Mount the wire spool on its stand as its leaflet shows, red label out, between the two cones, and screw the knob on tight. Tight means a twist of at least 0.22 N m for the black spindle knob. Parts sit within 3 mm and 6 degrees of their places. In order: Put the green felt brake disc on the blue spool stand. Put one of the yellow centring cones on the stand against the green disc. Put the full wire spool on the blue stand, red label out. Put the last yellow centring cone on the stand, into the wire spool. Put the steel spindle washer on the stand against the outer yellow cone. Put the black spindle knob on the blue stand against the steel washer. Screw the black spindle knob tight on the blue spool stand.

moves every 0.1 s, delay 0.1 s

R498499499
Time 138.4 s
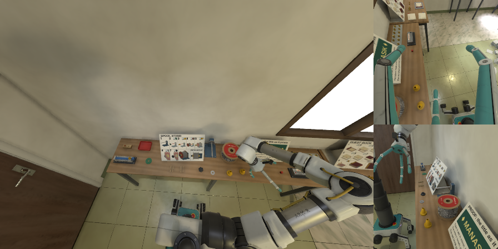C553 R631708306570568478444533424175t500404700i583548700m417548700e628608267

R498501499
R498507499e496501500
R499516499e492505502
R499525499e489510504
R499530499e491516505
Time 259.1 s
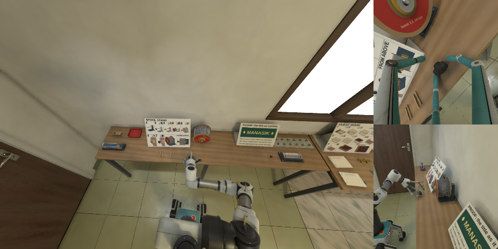C553 R510772368504563578496578437064t500462700i533519700m467519699e593727284

R498503492525500498500
R498503492523499499500
R498502494519499499500
R498502495514499499500
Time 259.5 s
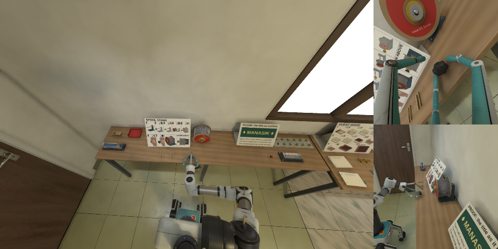C553 R510772366505540592498592460064t500462700i533519700m467519699e593731279

hold
R499500498504500500500
hold
hold
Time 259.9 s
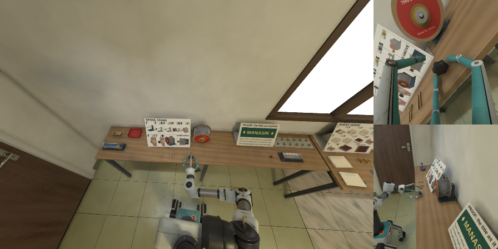C553 R510772366505531595498595469064t500462700i533519700m467519699e592732278

hold
R499500499t500504500i497498500m503498500
Rt500505500i495497500m507495500
R499501499t500505500m504498500
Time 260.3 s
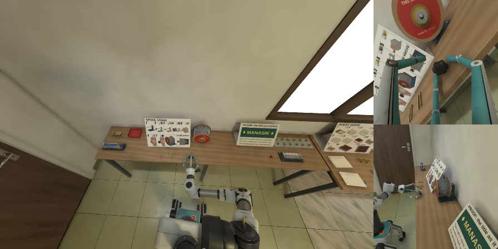C553 R510772366505531595498595469057t500465700i531518700m470517699e592732278

R499501499500501500500t500506500i495497500m504498500
R499501498t500502500i498499500
Rt500505498i493496498m508496498
Rt500508498i488494497m513493497
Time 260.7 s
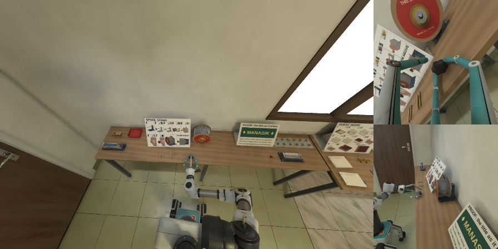C553 R510772365505531595498595469048t500470699i527515700m473515699e592732278

Rt500509497i486493496m514492496
Rm514494497
Rt500494502i498502501m502503501
Ri497504501m502505501
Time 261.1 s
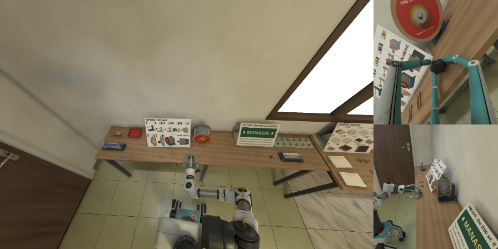C553 R510773365506531595498595469041t500477697i527512699m474511699e592732277

Rm502505501
Ri495501500m503502500
hold
R499498499i494500499m504500499
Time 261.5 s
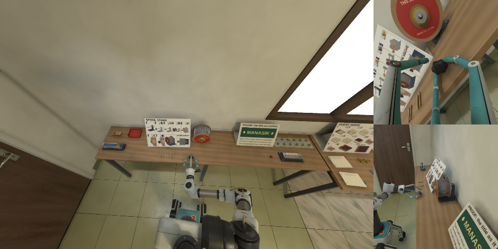C553 R510772365506531595498595469048t500472699i527515701m473515700e592732278

R499496499m505500499
R500492500i494500498
R500487500i494499498m506499499
R504481501i493498498m507499499
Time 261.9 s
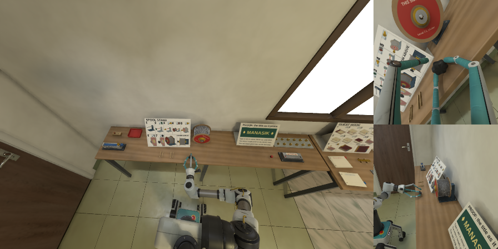C553 R510771365506531595498595469048t500472699i527516700m473516700e592732278

R509475503i493498499m507498499
R518471506
R526469509i492498499m508497498e529480503
R534469512
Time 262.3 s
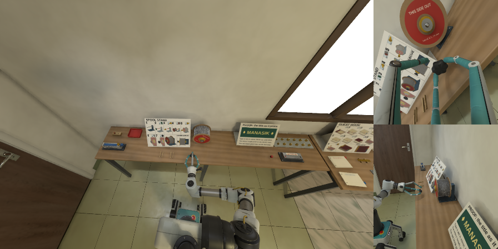C553 R515763367506531595498595469048t500472699i526516700m473516700e598728278

R541469515i492497498m509497498
R542472515m509498498
R539474514500499500500i491497498m510498498
R531479511
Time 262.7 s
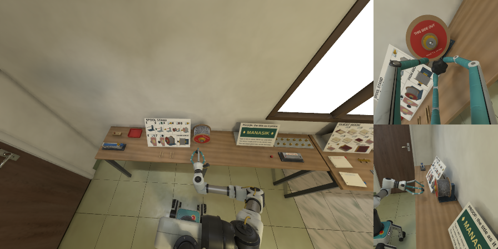C553 R528754372505531595498595469047t500472699i526514700m473515700e609720277

R523484508i490498498
R514490505m511497498
R507494502
Ri489497498
